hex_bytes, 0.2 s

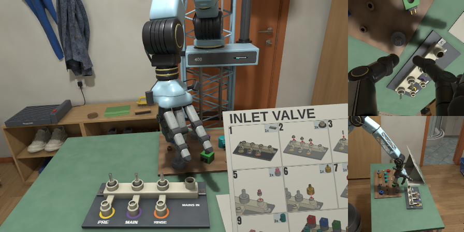R -20 335 575, 3 100 -7, 49 -7 -87, 26, tips 0 -26 176, 30 125 157, 0 23 179, -30 120 161. Base. Camera 458, -2 42 91, 100 6 0

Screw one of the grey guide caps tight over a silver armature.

89677884F8038523B5D308008008008008008008008008008007F0810800800800
